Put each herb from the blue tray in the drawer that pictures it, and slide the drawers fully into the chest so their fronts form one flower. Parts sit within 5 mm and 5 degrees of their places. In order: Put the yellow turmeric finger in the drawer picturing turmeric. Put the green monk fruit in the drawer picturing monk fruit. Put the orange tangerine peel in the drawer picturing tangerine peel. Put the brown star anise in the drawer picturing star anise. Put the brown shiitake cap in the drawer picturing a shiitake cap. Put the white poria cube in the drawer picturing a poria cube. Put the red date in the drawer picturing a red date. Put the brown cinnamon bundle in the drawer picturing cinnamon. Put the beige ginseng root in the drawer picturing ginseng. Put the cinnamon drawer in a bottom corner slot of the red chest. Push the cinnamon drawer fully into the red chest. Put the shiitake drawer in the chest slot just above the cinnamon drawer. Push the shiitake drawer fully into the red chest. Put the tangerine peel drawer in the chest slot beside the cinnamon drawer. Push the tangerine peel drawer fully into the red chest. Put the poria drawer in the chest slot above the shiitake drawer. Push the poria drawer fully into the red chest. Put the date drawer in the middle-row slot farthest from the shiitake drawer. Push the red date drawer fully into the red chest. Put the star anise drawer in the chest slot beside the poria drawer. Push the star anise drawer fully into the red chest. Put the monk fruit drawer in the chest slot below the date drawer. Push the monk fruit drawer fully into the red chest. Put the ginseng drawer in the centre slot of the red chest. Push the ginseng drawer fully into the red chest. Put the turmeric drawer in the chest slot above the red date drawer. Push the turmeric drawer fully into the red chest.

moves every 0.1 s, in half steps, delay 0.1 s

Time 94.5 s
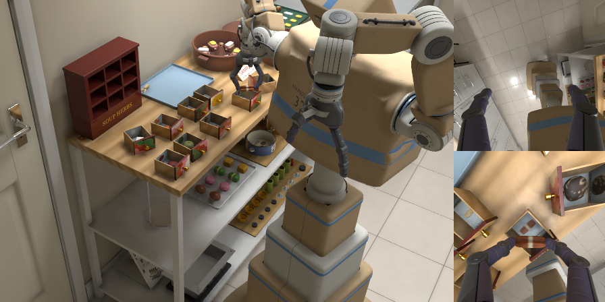C538 R525768682500600500598500519046t500470645i500533646e521642674 L551682479500600500432500574126t500575646i500426647e605624505

hold
R500506500e486510505
R498516501e477520510
R499518502e474522512
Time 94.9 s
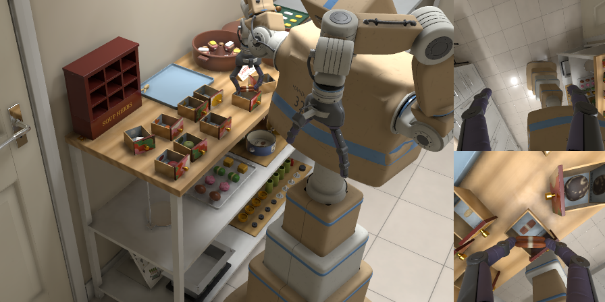C538 R525769682499600500598501520046t500470645i500533646e520642675 L551683479500600500432500574126t500575646i500426647e605624505

R502514501e479520511
R504508499e486512507
Re495506503
hold
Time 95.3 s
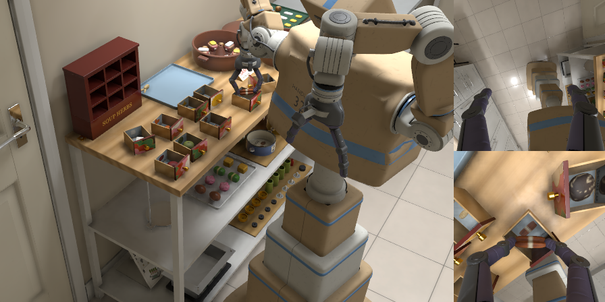C538 R525772682500600500598500520046t500470645i500533646e516646677 L551682479500600500432500574126t500575646i500426647e605624505

hold
Rt500510498i500485497
Rt500503499i500495499
Rt500499500i500501500
Rt500497500i500503500
Rt500497500i500503500
hold
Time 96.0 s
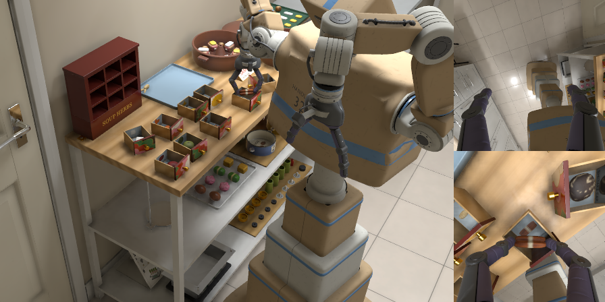C538 R525772682500600500598500520051t500467646i500535646e516646677 L551682479500600500432500574126t500575646i500426647e605625505

R502494501
R502482501i500499500e487488486
R502470499t500498500i500499500e476480475
R502462499e470476465
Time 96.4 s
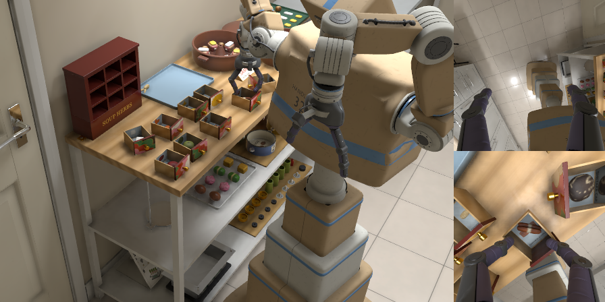C538 R525771682500600500598500520054t500466646i500537646e515645676 L551682479500600500432500574126t500575646i500426647e605625505

R502460499500500500500t500498500i500500501e474476464
R502474499e483486477
R502488501
hold
